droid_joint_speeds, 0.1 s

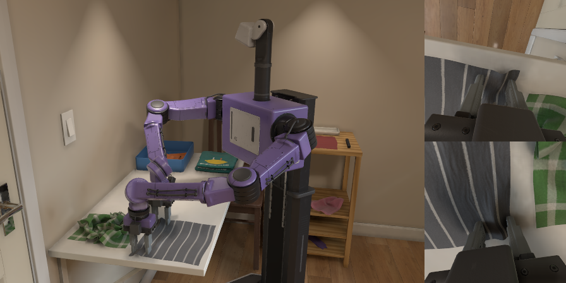R joints 91 22 66 95 -69 -78 47, 465 -45 793, 0 0 -100, 74 -67 0, 37. L joints 68 17 102 62 37 102 -120, 597 95 793, 1 0 -100, 75 -67 0, 38. Torso joints 727. Base. Camera 953 1180 1526, -48 -82 -31, -86 50 0

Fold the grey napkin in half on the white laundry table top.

[0.00, 0.00, 0.00, 0.00, 0.00, 0.00, 0.00, 0.61, 0.00, 0.00, 0.00, 0.00, 0.00, 0.00, 0.00, 0.60, 0.000, 0.000, 0.000, 0.00]
